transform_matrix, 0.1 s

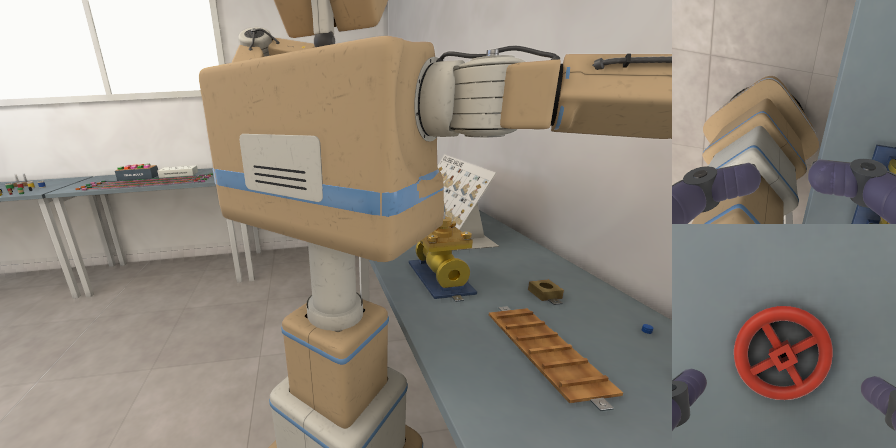R 260 -632 66, 0 1 -100, 66 75 1, 95, tips 0 -56 146, 0 55 147. L 327 249 317, 0 0 -100, 84 -54 0, 25, tips 0 21 130, 0 -20 131. Base. Camera -495 -432 504, 72 60 -34, 63 -78 -5
right matrix: -0.754 0.657 -0.001 0.260 0.657 0.754 0.011 -0.632 0.008 0.008 -1.000 0.066; gripper: 0.095; thumb: 0.000 -0.056 0.146; index: 0.000 0.055 0.147
left matrix: 0.539 0.842 -0.004 0.327 0.842 -0.539 0.000 0.249 -0.002 -0.003 -1.000 0.317; gripper: 0.025; thumb: 0.000 0.021 0.130; index: 0.000 -0.020 0.131
base: 0.000 0.000 0.000

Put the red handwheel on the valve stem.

right matrix: -0.754 0.656 0.002 0.259 0.656 0.754 0.006 -0.635 0.002 0.006 -1.000 0.065; thumb: 0.000 -0.056 0.147; index: 0.000 0.055 0.146
left matrix: 0.539 0.842 -0.004 0.326 0.842 -0.539 -0.001 0.249 -0.003 -0.003 -1.000 0.317; thumb: 0.000 0.022 0.130; index: 0.000 -0.020 0.130
